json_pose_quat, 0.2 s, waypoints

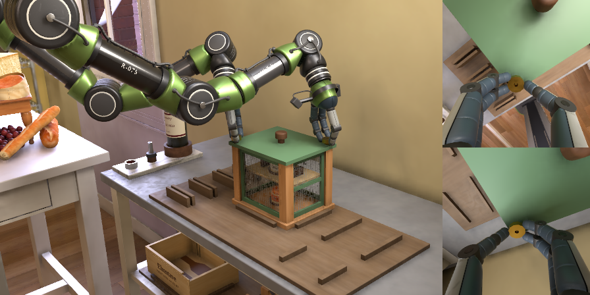R 735 -339 218, 13 -3 -99, 28 96 1, 21, tips 0 -20 145, 12 19 146, -12 17 147. L 575 -155 217, 11 -9 -99, -61 -79 0, 21, tips 0 21 144, 12 -17 146, -12 -17 146. Base. Camera -236 -1291 688, 52 78 -34, 82 -57 -6
{"right": {"position": [0.735, -0.339, 0.218], "rotation": [0.067, 0.142, 0.988, -0.006], "gripper": 0.021, "thumb": [0.000, -0.020, 0.145], "index": [0.012, 0.019, 0.146], "middle": [-0.012, 0.017, 0.147]}, "left": {"position": [0.575, -0.155, 0.217], "rotation": [0.023, 0.945, -0.320, 0.066], "gripper": 0.021, "thumb": [0.000, 0.021, 0.144], "index": [0.012, -0.017, 0.146], "middle": [-0.012, -0.017, 0.146]}, "base": [0.000, 0.000, 0.000]}

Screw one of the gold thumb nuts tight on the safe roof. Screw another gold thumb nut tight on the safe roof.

{"right": {"position": [0.734, -0.340, 0.217], "rotation": [0.069, -0.162, 0.984, 0.015], "gripper": 0.026, "thumb": [0.000, -0.023, 0.145], "index": [0.012, 0.022, 0.146], "middle": [-0.012, 0.021, 0.147]}, "left": {"position": [0.574, -0.156, 0.217], "rotation": [0.005, 0.995, -0.074, 0.069], "gripper": 0.025, "thumb": [0.000, 0.024, 0.144], "index": [0.012, -0.019, 0.146], "middle": [-0.012, -0.019, 0.146]}, "base": [0.000, 0.000, 0.001]}
